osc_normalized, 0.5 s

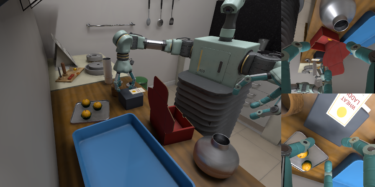R 520 -236 129, 6 3 -100, 8 100 3, 62, tips 0 -39 146, 33 19 146, -34 20 147. L 374 290 250, 26 -50 -82, 73 66 -17, 81, tips 0 49 147, 42 -24 147, -42 -24 147. Base. Camera 884 399 503, -53 -69 -50, -80 60 2

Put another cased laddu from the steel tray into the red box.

[0.627, -0.261, -0.178, -0.024, 0.087, 0.043, 0.13, 0.000, 0.000, 0.000, 0.000, 0.000, 0.000, 0.000, 0.000, 0.000, 0.000, 0.000, 0.000, 0.000, 0.000, 0.000, -0.15, 0.000, 0.000, 0.000, 0.000, 0.000, 0.000, 0.000, 0.000, 0.000, 0.000, 0.000, 0.000]
